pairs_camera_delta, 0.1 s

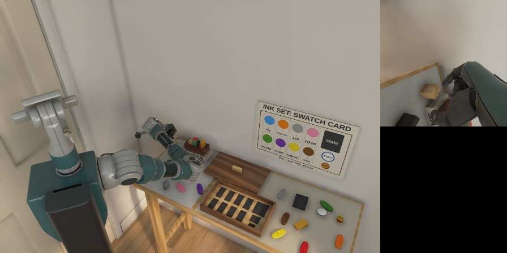R -98 79 1704, 50 71 50, 2 -59 81, 32, tips 15 14 124, 15 79 125, 7 43 74, -10 41 66, -21 39 60. Base. Camera 1177, -6 -79 -61

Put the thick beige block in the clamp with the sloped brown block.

position x=-8 y=-8 z=+19 rotation rx=+0.4 ry=+9.9 rz=-3.1 grip=+1 thumb thumb_x=+0 thumb_y=+1 thumb_z=+0 index index_x=+0 index_y=+0 index_z=+0 middle middle_x=+0 middle_y=+0 middle_z=+0 ring ring_x=+0 ring_y=+0 ring_z=-1 little little_x=-1 little_y=+0 little_z=+0 | base forward=+0 left=+0 turn_left=+0.0
